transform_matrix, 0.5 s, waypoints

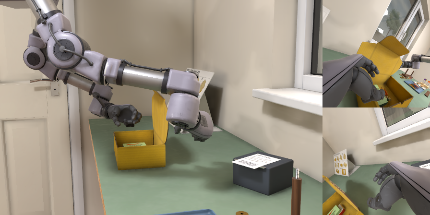R 506 -152 934, -35 77 -53, 91 41 0, 46, tips 15 16 124, 23 77 125, 5 77 126, -11 41 66, -27 38 60. L 299 107 910, 15 -93 -34, -97 -7 -24, 44, tips 15 -18 124, 23 -76 125, 5 -77 125, -11 -40 66, -27 -37 60. Base. Camera 431 -1254 1180, 0 99 -16, 100 0 -1
right matrix: -0.215 0.912 -0.348 0.506 0.486 0.409 0.772 -0.152 0.847 -0.003 -0.531 0.934; gripper: 0.046; thumb: 0.015 0.016 0.124; index: 0.023 0.077 0.125; middle: 0.005 0.077 0.126; ring: -0.011 0.041 0.066; little: -0.027 0.038 0.060
left matrix: -0.199 -0.968 0.153 0.299 -0.361 -0.073 -0.930 0.107 0.911 -0.241 -0.335 0.910; gripper: 0.044; thumb: 0.015 -0.018 0.124; index: 0.023 -0.076 0.125; middle: 0.005 -0.077 0.125; ring: -0.011 -0.040 0.066; little: -0.027 -0.037 0.060
base: 0.000 0.000 0.000

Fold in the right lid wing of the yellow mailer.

right matrix: -0.215 0.912 -0.348 0.506 0.486 0.409 0.773 -0.152 0.847 -0.002 -0.531 0.934; middle: 0.005 0.077 0.125
left matrix: -0.120 -0.970 0.210 0.294 -0.283 -0.169 -0.944 0.103 0.952 -0.172 -0.254 0.906; thumb: 0.015 -0.018 0.125; index: 0.023 -0.077 0.125; middle: 0.005 -0.076 0.126; ring: -0.011 -0.039 0.066; little: -0.027 -0.038 0.060
